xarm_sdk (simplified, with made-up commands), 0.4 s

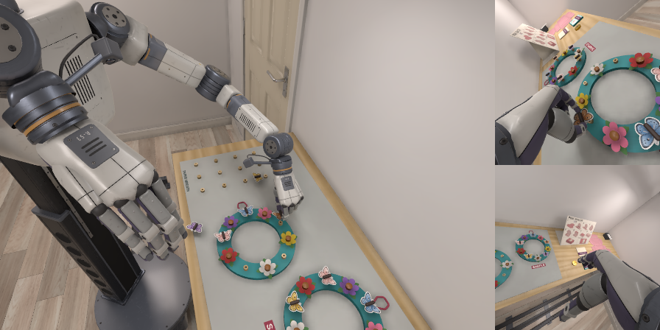R 451 -221 505, 0 0 -100, 98 -21 0, 96, tips 15 -12 123, 21 106 124, 4 106 125, -13 107 122, -28 104 102. L 588 166 83, 0 1 -100, -58 81 1, 12, tips 15 -27 124, 16 -64 125, 7 -44 66, -10 -41 60, -21 -40 54. Base. Camera 649 -390 800, -22 70 -68, 95 30 0
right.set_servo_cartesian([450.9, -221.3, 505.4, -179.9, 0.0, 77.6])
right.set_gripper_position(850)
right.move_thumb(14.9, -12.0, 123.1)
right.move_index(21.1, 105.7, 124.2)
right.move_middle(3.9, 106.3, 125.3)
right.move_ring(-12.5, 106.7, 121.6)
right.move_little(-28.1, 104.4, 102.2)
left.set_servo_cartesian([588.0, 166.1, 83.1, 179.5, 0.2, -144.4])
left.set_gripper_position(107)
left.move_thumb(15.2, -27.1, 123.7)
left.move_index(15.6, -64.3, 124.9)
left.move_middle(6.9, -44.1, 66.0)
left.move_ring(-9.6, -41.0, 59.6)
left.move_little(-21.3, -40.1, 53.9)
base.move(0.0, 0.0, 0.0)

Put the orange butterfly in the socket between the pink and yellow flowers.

right.set_servo_cartesian([450.4, -220.6, 505.6, -179.9, 0.0, 77.6])
left.set_servo_cartesian([588.3, 165.7, 80.2, 180.6, -0.1, -144.4])
left.set_gripper_position(0)
left.move_thumb(15.2, -31.3, 122.9)
left.move_index(15.3, -60.4, 123.9)
left.move_middle(6.8, -44.1, 66.5)
left.move_ring(-9.7, -41.2, 59.5)
left.move_little(-21.2, -40.3, 54.2)
base.move(0.0, -0.1, 0.0)
